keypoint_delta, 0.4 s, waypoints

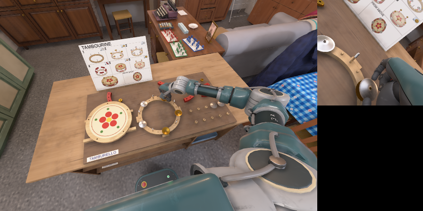R 38 631 468, 0 100 0, -58 1 82, 25, tips 16 19 107, 16 73 108, 6 45 63, -10 42 56, -22 41 51. Base. Camera 679, 0 84 54, 100 0 0

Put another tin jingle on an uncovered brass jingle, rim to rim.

R499505501492500513509500488t500505498i500494498m500500500r500500500l500500500 B500500500
